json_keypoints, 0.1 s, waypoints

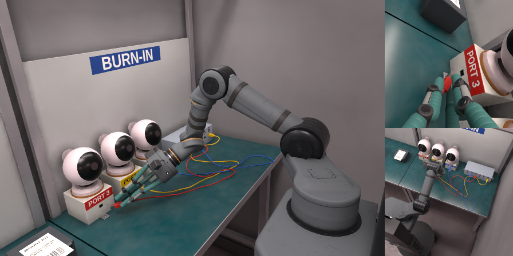R 636 87 53, 46 74 -50, 26 42 87, 16. Base. Camera -14 594 593, 54 -76 -36, -83 -56 -5
{"arm": {"points": [581.2, -1.3, 112.0, 631.3, 79.7, 36.8, 640.7, 95.1, 68.4]}, "base": [0.0, 0.0, 0.000]}

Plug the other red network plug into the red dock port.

{"arm": {"points": [576.3, 5.0, 114.8, 628.8, 87.0, 43.3, 635.9, 99.0, 67.9]}, "base": [0.0, -0.1, 0.000]}
